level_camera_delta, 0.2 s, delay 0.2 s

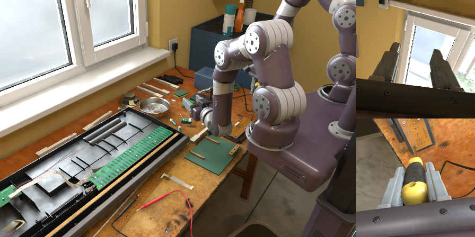R 370 618 1109, 0 100 0, -60 0 80, 32. L 77 619 1029, -44 5 90, -90 0 -44, 50. Base. Camera 1553, 2 57 82, 100 -4 0

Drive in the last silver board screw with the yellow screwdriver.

R501496500500486500468 L499501502500500500500 B500500500
